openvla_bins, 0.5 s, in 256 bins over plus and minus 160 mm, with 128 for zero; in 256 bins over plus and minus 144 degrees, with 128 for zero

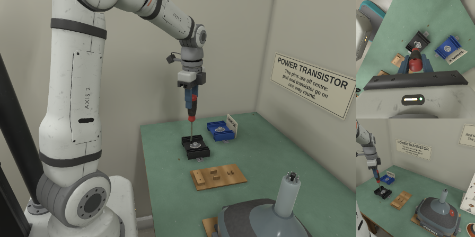R 47 -55 786, 1 89 46, 53 -40 75, 31. Camera 1285, -1 -88 -47

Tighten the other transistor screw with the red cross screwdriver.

128 132 130 128 136 132 50
